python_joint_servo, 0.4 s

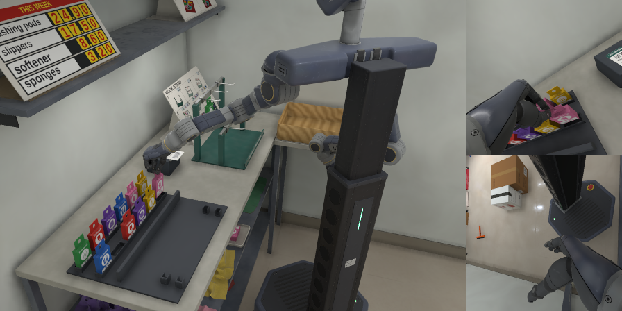R joints -18 -16 -14 90 -15 -109 -73, 147 -228 -22, -10 -90 -43, -49 42 -76, 96, tips 15 -12 123, 21 106 124, 4 106 125, -13 107 122, -28 104 102. L joints 12 53 95 103 -14 -72 -64, 266 611 154, 7 10 -99, -54 -83 -12, 0, tips 15 -38 125, 17 -50 125, 6 -44 65, -10 -41 58, -21 -40 52. Torso joints 672. Base. Camera -966 815 944, 79 -33 -51, -38 -92 1
right.servo_j([-0.316, -0.274, -0.239, 1.564, -0.268, -1.906, -1.276])
right.gripper.move(0.096)
right.move_thumb(0.015, -0.012, 0.123)
right.move_index(0.021, 0.106, 0.124)
right.move_middle(0.004, 0.106, 0.125)
right.move_ring(-0.013, 0.107, 0.122)
right.move_little(-0.028, 0.104, 0.102)
left.servo_j([0.214, 0.930, 1.660, 1.799, -0.249, -1.259, -1.115])
left.gripper.move(0.000)
left.move_thumb(0.015, -0.038, 0.125)
left.move_index(0.017, -0.050, 0.125)
left.move_middle(0.006, -0.044, 0.065)
left.move_ring(-0.010, -0.041, 0.058)
left.move_little(-0.021, -0.040, 0.052)
torso.move(0.672)
base.move(0.000, 0.000, 0.000)

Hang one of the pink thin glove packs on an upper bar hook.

right.servo_j([-0.315, -0.274, -0.239, 1.559, -0.268, -1.901, -1.276])
left.servo_j([0.195, 1.077, 1.481, 1.965, -0.466, -1.447, -1.039])
left.move_thumb(0.016, -0.047, 0.121)
left.move_index(0.018, -0.047, 0.123)
left.move_middle(0.006, -0.045, 0.064)
left.move_ring(-0.011, -0.043, 0.056)
left.move_little(-0.022, -0.042, 0.051)
torso.move(0.673)
